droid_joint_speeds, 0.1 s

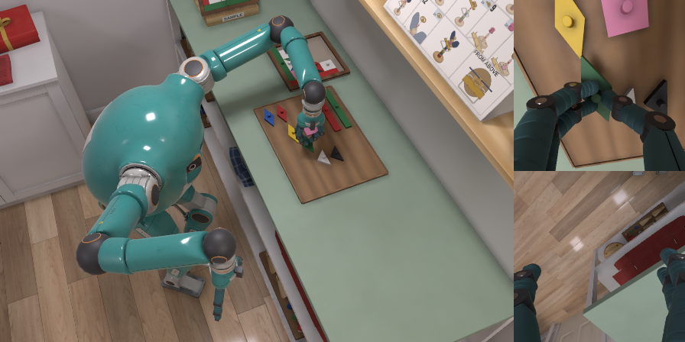R joints 37 124 8 92 -56 103 106, 407 -452 247, 0 0 -100, 0 100 0, 126, tips 0 -75 146, 12 74 147, -12 74 147. L joints 119 74 -81 109 -77 87 82, 490 197 69, 0 0 -100, 94 34 0, 2, tips 0 10 145, 12 -9 146, -12 -9 146. Torso joints 374. Base. Camera 620 -884 1443, -16 54 -82, 96 26 -1

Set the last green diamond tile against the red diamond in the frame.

[0.00, 0.00, 0.00, 0.00, 0.00, 0.00, 0.00, 0.00, 0.000, 0.000, 0.000, 0.000, 0.000, 0.000, 0.000, 0.000, 0.000, -0.04, 0.57, -0.10, 0.10, 0.04, -0.05, 0.00, 1.00, 0.000, 0.000, 0.000, 0.000, 0.000, 0.000, 0.000, 0.000, 0.000, -0.001, 0.000, 0.000, 0.00]
